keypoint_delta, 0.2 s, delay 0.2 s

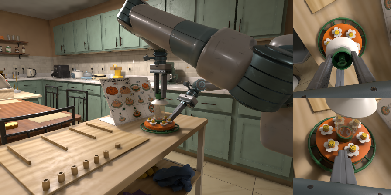R 141 286 971, -66 70 -27, -38 0 93, 0. L 73 147 944, 0 100 0, -57 0 82, 47. Base. Camera 1154, 0 17 99, 100 0 0

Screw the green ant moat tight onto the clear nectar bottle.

R500505500501502500501502500 L500504500502500496497499504 B500500500
